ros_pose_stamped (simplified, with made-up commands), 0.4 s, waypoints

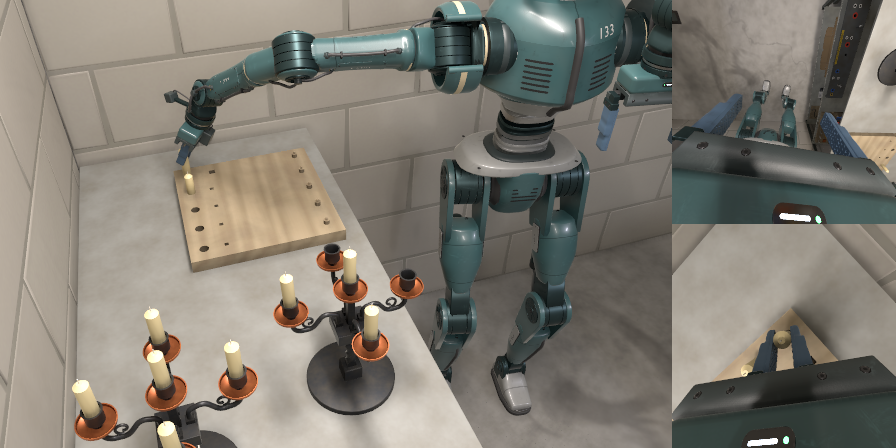R -116 -826 950, -15 -44 -89, -95 32 0, 19. L 417 -4 1257, 0 0 -100, 0 -100 0, 110. Base. Camera 1214 -563 1780, -77 7 -63, 10 99 -2
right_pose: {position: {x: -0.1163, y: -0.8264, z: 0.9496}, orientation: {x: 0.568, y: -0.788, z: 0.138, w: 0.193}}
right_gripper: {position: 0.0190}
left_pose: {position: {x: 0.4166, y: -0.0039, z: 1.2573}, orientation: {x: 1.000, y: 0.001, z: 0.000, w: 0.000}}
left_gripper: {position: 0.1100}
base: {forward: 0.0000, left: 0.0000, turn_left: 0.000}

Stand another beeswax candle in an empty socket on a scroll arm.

right_pose: {position: {x: -0.0666, y: -0.7952, z: 1.0071}, orientation: {x: 0.676, y: -0.697, z: 0.166, w: 0.171}}
right_gripper: {position: 0.0000}
left_pose: {position: {x: 0.4167, y: -0.0037, z: 1.2573}, orientation: {x: 1.000, y: 0.001, z: 0.000, w: 0.000}}
